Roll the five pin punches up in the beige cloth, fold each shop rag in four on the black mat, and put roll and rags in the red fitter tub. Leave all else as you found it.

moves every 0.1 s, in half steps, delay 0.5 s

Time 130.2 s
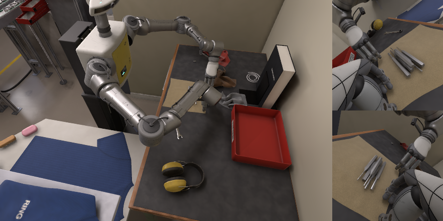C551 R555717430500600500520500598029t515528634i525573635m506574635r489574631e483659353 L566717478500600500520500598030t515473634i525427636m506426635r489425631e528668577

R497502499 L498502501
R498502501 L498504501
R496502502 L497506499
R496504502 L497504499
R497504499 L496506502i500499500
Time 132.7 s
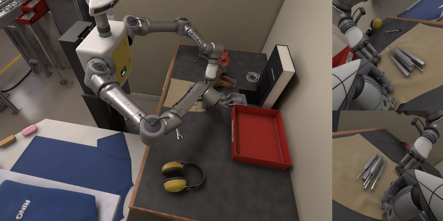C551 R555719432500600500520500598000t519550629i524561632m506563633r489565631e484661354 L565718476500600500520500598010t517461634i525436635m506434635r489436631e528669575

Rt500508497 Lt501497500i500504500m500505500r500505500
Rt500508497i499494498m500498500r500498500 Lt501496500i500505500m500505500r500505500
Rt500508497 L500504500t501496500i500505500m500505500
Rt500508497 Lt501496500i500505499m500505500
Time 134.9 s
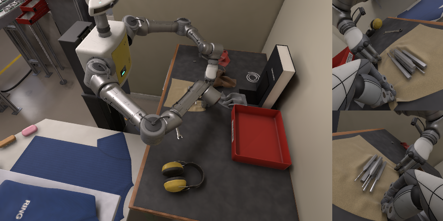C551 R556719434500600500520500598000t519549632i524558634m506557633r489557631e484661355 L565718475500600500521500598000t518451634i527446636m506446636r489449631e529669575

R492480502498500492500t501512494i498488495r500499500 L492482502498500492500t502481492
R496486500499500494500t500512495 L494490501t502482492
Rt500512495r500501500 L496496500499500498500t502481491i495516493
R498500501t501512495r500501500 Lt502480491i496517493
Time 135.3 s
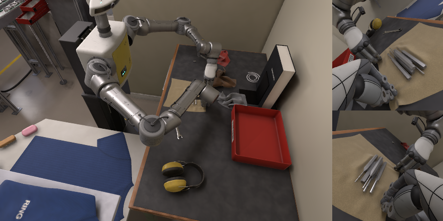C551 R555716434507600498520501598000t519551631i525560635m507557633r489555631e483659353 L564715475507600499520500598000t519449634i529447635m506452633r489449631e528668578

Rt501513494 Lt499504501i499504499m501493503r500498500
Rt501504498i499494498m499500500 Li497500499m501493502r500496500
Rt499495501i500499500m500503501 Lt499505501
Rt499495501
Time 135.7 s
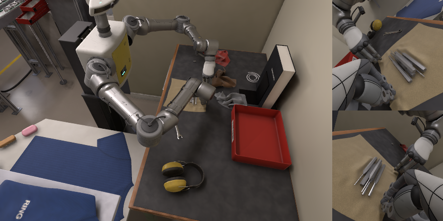C551 R554713434511599497520500598000t519550632i525559635m507556633r489555631e481658351 L563713476511599498520500598000t519449634i526444636m506452633r489449631e527667579

Rt499496501 Lt500502500i498504499m500496502
hold
Rt499495502m500500501 Li499504499
Rt500499502i500497501m500497501 Lt500503500m500496502
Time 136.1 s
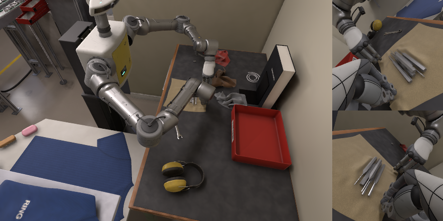C551 R554713434511599497520500598000t519550632i525559635m506556634r489555631e481658351 L563713476511599498520500598000t518450634i527443636m506450633r489446631e527667579

Ri500497500 Li499503499
Rt501503500i500497500m500496500
Rt501509497i499493497m500497498 Lt500501500i499503499m500496502
R498498501t501509497m500498499r500501500 L497498499t500502500i499502499m500495502r500499500
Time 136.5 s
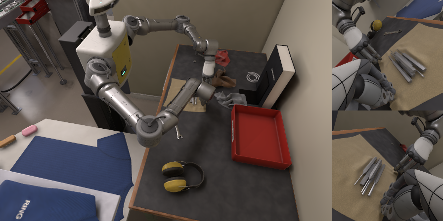C551 R554713434511599497520500598000t518544633i525559635m507559635r489555631e481658351 L563713476511599498520500598000t518450633i526442637m506449633r489445631e527667579

R499498503502500504500t499498499i500505500m500508500r500510501 L499498498502500504500t498512501i501492501m500486503r500491501
R502496505501500506500t497482501i502520502m500517502r500518501 L502498495502500508500t496524502i501480501m500475504r500482501
R502496505501500506500t495471501i500524501m500527501r500527500 L504498494502500508500t495529501i501476501m500473502r500471501
R502498505502500505500t496475500i499519500m500520500 L502496495502500508500t496524500i500479499m500484500r500479499
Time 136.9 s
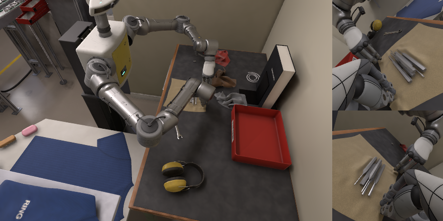C551 R554713434511599497520500598000t518545634i525556636m507555635r489555631e481658351 L563713476511599498520500598000t518451633i526442637m506449633r489445632e527667579

R501498506502500505500i498513498m500514499 L500498496502500508500i498488498m500487499
R502498505502500508500i499507499r500504499 L500500496502500508500m500493499r500496499
R502500505502500508500 L501502497501500506500t500501500i499499500
R502502505501500506500 L501502497
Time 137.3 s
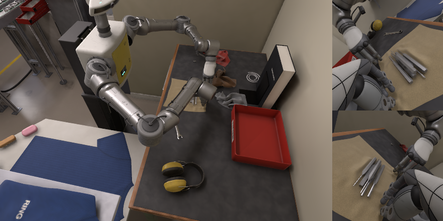C551 R555713435508600498520501598024t515531635i526571637m507571636r489573632e483658353 L564713475507600499520500598028t515471634i527426638m506427637r489428633e528667577

R500502504500500504500 L499504498501500502500i500501500
R499502503 L497504499t500499500i499501499m501501500
R498504501 L496504502
R497506499 L498504501
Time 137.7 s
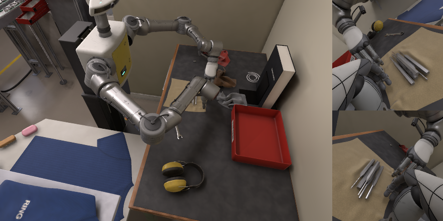C551 R555713436502600500520500598051t513517634i525584635m507584635r489585631e485658355 L564713474501600500521500598054t513484634i525414636m506415635r489415632e529667574

R497506499 L498504501
R498504501 L498504501
R498504501 L498504501
R498504501 L497502499
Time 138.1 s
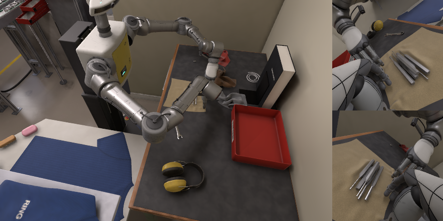C551 R556714437500600500520500598051t513517634i525584636m507585635r489585631e486659356 L564714474500600500521500598052t513483634i525415635m507415635r489415632e529667574

R498504501 L497502499
R497504499 L498504501
R497504499 L498504501
R498504501 L498502501
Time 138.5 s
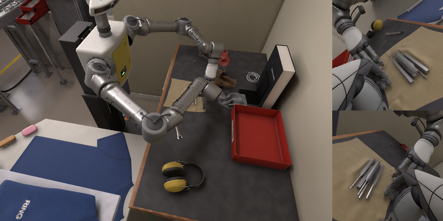C551 R556715437500600500520500598051t513517634i525584636m507585635r489585631e486659356 L564716474500600500521500598051t513483634i525415635m507416635r489415632e529668574

hold
hold
hold
hold
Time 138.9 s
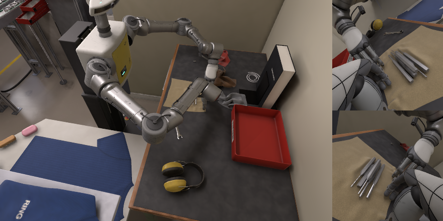C551 R556717436500600500520500598051t513517634i525584636m507585635r489585631e486660356 L564717474500600500521500598051t513483634i525415635m507416635r489415632e529669574

hold
R496498502
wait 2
R498498501
R498500501 L497502499
R498502501 L497504499
R498504501 L496506502
R498504501 L496504502
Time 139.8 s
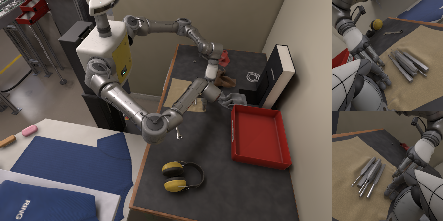C551 R556717437500600500520500598051t513517634i525584636m507585635r489585631e486660356 L564717474500600500521500598051t513483634i525415635m507416635r489415632e529669574

R498504501 L498504501
R497504499 L497506499
R497506499 L498506501m499499500
L498506501
hold
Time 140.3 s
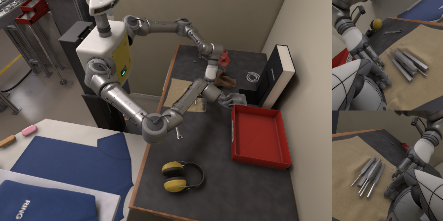C551 R556718437500600500520500598051t513517634i525584636m507585635r489585631e486661356 L564718474500600500521500598051t513483634i525415635m507416635r489415632e529669574

Ri501501500m499500501 Lm500499501
hold
Rm499501501
Li501500501m500498501
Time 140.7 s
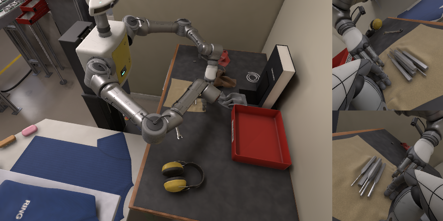C551 R556719437500600500520500598051t513517634i524584635m507584635r489585631e486662356 L564719474500600500521500598051t513483634i525415635m506416635r489415632e529670574

Ri500499500m500500501 Lm500499501r500501500
R498506501t500503500r500497500 Lt500498500i500501500r500504500
Rt500508500i499496500m500498500r500494500 L497506499t500493500i500503500m500502500r500506500
R498504501t501511499i499494500m500497500 Lt501489499i500506499m500503499
R499504503t501510499r500496500 L497506497t501490499m500503500r500504500
Rt500508499i500494499m500496500r500496500 Lt500491499i500506499m500504500r500503500
R498506501t500506499i500494499m500496500r500496500 L497506499t500494499i499506500m500504500r500503500
R498506501t500505499i500494499r500496500 L497506499t500496500i499506500r500503500
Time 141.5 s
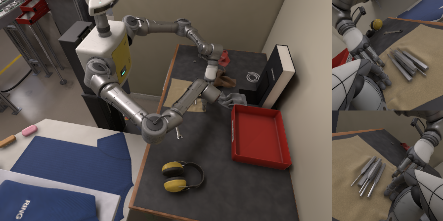C551 R556719437501600500520500598048t513519634i525583635m506583635r489582631e486662357 L564718473500600499520501598049t513482634i525416635m506416635r489418632e529670574

R498504501t500504500i500494500m500496500r500497500 L497506499t499496500i499506500m500504500r500504500
R498504501t499503500i500495500r500497500 L497506499t499497500i500506500
R498506501t499502500m500497500r500497500 L499506498t500496499i500507499m500504500r500504500
R498506501t499503499i500495499m500496499r500496500 Lt500497499i500507499m500504500r500503500
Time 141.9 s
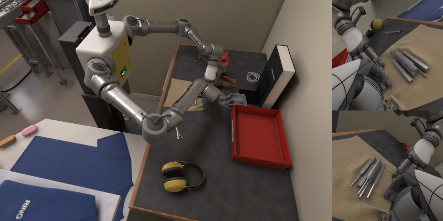C551 R556719438500600500520500598033t515529633i525579635m506579635r489577631e486662357 L564719473500600499521501598034t515471633i525420635m506420635r489423632e529670573

Rt499503499i500495499m500496500 L497506499t500497499i500507499r500503500
R498506501t499503500 Lt499498500
Rt499502500r500499500 L498506501t499498500m500502500r500502500
Rt499502500i500495500m500499500r500498500 L498506501t499498500i499506499
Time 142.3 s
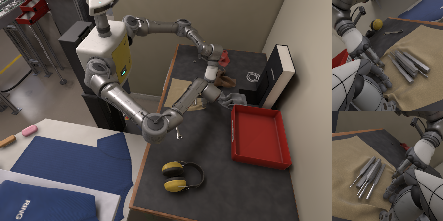C551 R556719439500600500520500598025t516533633i525574635m506575635r489573631e487662357 L564719472500600499521501598027t516467633i525424635m506424635r489427632e529670573

R498506501t499502500m500498500 L497506499t499498500m500502500r500502500
Rt499502500r500498500 Lt499498500i499506499m500502500r500502500
R498506501t499503499i500495499m500498500r500498500 L498506501t499498500i500506499m500502500
Rt499503499m500498500r500498500 L498506501t499498499m500502500r500502500
